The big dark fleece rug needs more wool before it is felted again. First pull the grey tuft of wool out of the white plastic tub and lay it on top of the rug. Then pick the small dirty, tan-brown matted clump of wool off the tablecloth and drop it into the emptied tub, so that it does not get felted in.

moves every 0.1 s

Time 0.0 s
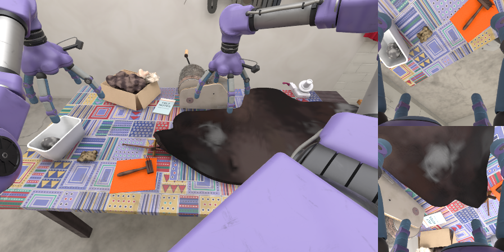C545 R536612406500600500401500486195t500390679i609500679m500609679r391500679 L396594373500600500599500514195t500610679i610500679m500390679r390500679

hold
Li503500499r497500499
Li513500495r487500495
Li523500489r477500489
Li529500483r471500483
Li523500484r477500484
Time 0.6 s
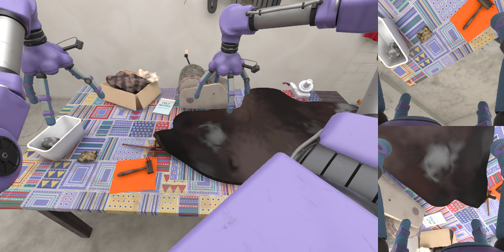C545 R536612406500600500401500486195t500390679i609500679m500609679r391500679 L396594373500600500599500514195t500610679i636500666m500390679r364500666

Li514500489r486500489
Li507500494r493500494
hold
Lt500499500m500501500
L498503500501499500500t500488500m500512500
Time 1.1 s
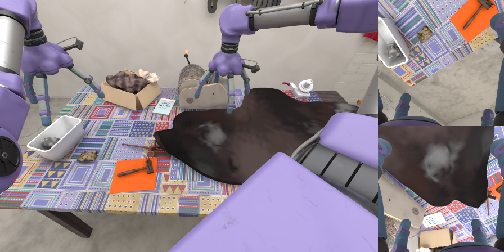C545 R536612406500600500401500486195t500390679i609500679m500609679r391500679 L396594373500600500599500514195t500609679i646500658m500391679r354500658

L495507499502496499500m500512500
L490514497502493498500t500489500m500511500
L485520496504490498500t500494500m500511500
L481525495505488497500t500495500m500511500
L479527494505487497500t500495500m500511500
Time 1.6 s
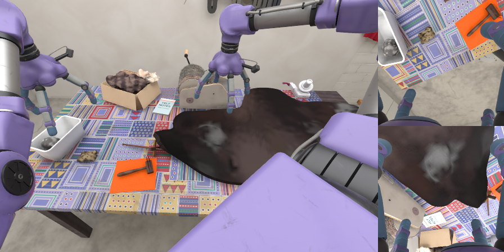C545 R536612406500600500401500486195t500390679i609500679m500609679r391500679 L389603372503600507595495530162t500593679i646500658m500411679r354500658

L477527495506486497500t500494500m500511500
L477527495506485497500t500493500m500511500
L475527495506485496500t500492500m500511500
L475527495506486497500t500492500m500511500
L474526495506486497500t500492500m500512500
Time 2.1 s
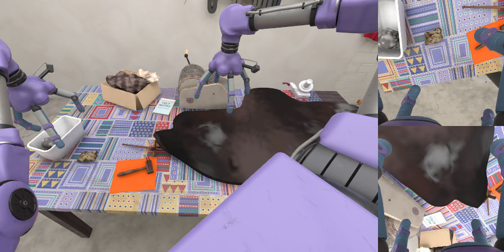C545 R536612406500600500401500486195t500390679i609500679m500609679r391500679 L376617369506598519584485552135t500582679i646500658m500427679r354500658

L474526496506486497500t500492500m500512500
L472525496506486497500t500492500m500512500
L472525495506486497500t500492500m500512500
L471525495506486497500t500492500m500512500
L470525495507486497500t500489500m500512500
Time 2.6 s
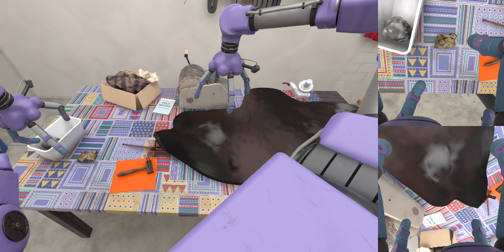C545 R536612406500600500401500486195t500390679i609500679m500609679r391500679 L361630368505595531567474570105t500569679i646500658m500445679r354500658

L469524494507486497500t500488500m500513500
L468524494506486497500t500488500m500513500
L468524494506486497500t500487500m500506500
L467525494506485497500t500487500m500506500
L466527495506486498500t500487500
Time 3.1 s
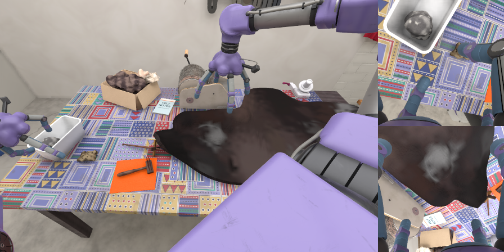C545 R536612406500600500401500486195t500390679i609500679m500609679r391500679 L344643365501591542544462581072t500549679i646500658m500458679r354500658

L467530497506487498500t500497499m500503499
L471531500505489498500t500493497i497500503m500512496r503500503
L476530503504492499500t500494500i500500499m500501500r500500499
L484524506503496500500t500492498i498500502m500509497r502500502
L491518505501498500500t500487496i496500504m500516493r504500504
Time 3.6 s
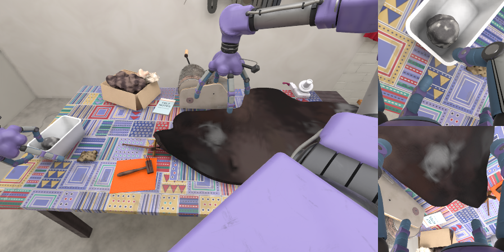C545 R536612406500600500401500486195t500390679i609500679m500609679r391500679 L332656366498588547531456584056t500540678i643500660m500464678r357500660

L497510504t500500501i504500496m500496501r496500496
Li504500497r496500497
L501501501
hold
hold
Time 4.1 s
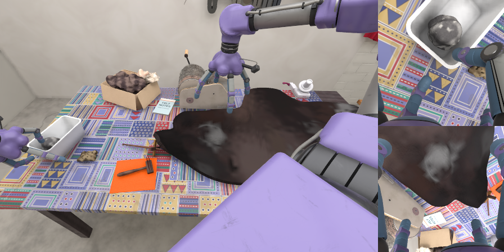C545 R536612406500600500401500486195t500390679i609500679m500609679r391500679 L331659367497588547531456584059t500539679i645500658m500461678r355500658

L500509501500501501500t500499500m500500501
L500519501
L500527501500501502500
L500528501500502502500
L501529499500502502500
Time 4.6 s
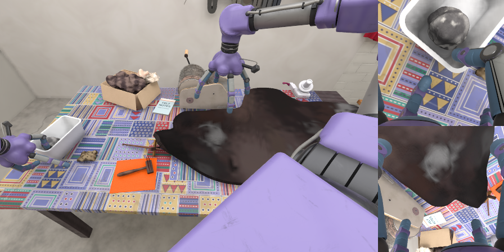C545 R536612406500600500401500486195t500390679i609500679m500609679r391500679 L331670367497588547534457583058t500538679i645500659m500461679r355500659

L500525497500501502500
L502517491
L502505486500501501500
L503500482
L503499482
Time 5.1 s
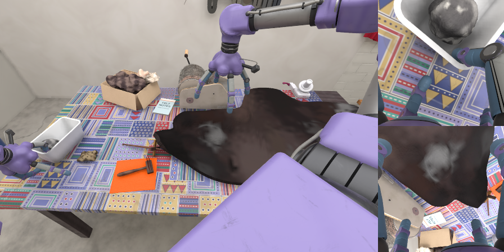C545 R536612406500600500401500486195t500390679i609500679m500609679r391500679 L332675361495588547536457583058t500539679i645500659m500461679r355500659

L503499484
L502497487
L501490493
L500480500
L499467507499501501500
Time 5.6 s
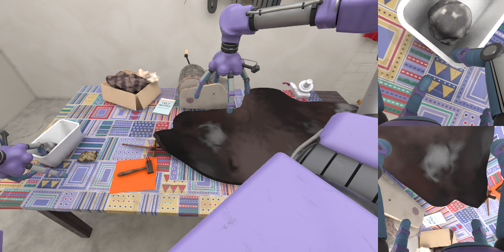C545 R536612406500600500401500486195t500390679i609500679m500609679r391500679 L333670357495588547536457583058t500539679i645500659m500461679r355500659

L499461511498502503500
L499468514497506508500
L500482514497509512500
L501489514496511514500
L500490514496511515500
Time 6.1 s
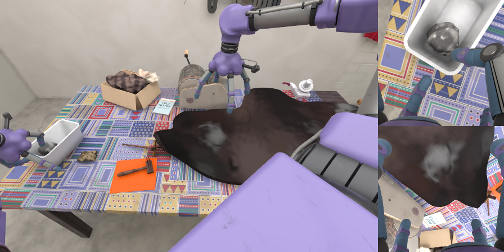C545 R536612406500600500401500486195t500390679i609500679m500609679r391500679 L332657364486589543554470579058t500539679i645500659m500461679r355500659

L500488516496511515500
L500488516496511515500
L501488517496511515500
L501487517496510515500
L501486517497510514500
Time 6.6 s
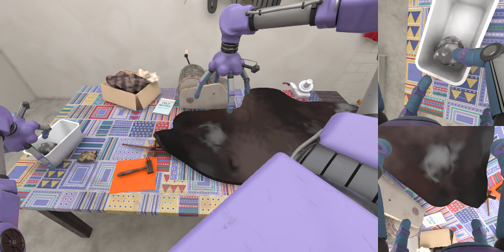C545 R536612406500600500401500486195t500390679i609500679m500609679r391500679 L332651372471586541574493567058t500539679i645500659m500461679r355500659

L500487516497509513500
L500489513498507510500
L501493509498505507500
L501497504
hold
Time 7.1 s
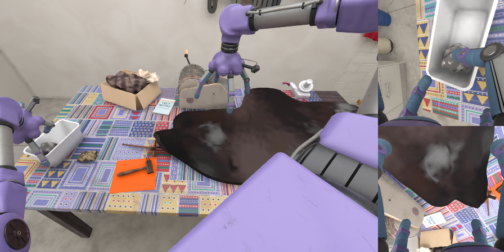C545 R536612406500600500401500486195t500390679i609500679m500609679r391500679 L332646377463583542580505559058t500539679i645500659m500461679r355500659

L499500500
hold
hold
L500507500t500501500m500499500
L499515501
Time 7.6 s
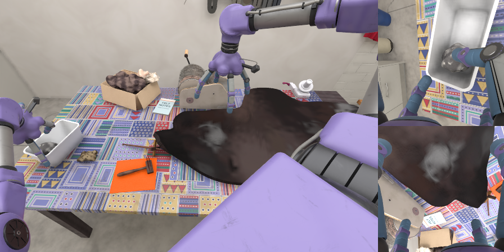C545 R536612406500600500401500486195t500390679i609500679m500609679r391500679 L332648377464583542580505560058t500539679i645500659m500461679r355500659

L498522502
L498523503501500501500
L498525502
L498526502
L498525503
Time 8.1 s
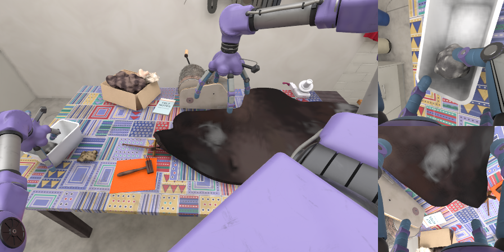C545 R536612406500600500401500486195t500390679i609500679m500609679r391500679 L330661379463583542580506560059t500539679i645500659m500460679r355500659

L499524503t500499499m500502499
L498520502501499500500t500495498i499500500m500507497r501500500
L498516501t500499500i501500499m500502500r499500499
L499508501t500496499i500500499m500507498r500500499
Lt500492497i499500501m500513495r501500501
